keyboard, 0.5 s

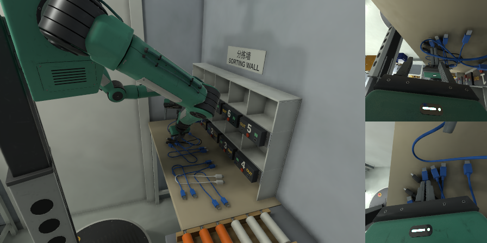R -38 580 1033, -26 82 52, 89 0 45, 3. L -64 488 1115, -7 73 -68, 100 1 -10, 70. Base. Camera 605, 0 42 91, 100 -1 0

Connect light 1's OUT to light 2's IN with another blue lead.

R> a15 r1 w16 z23
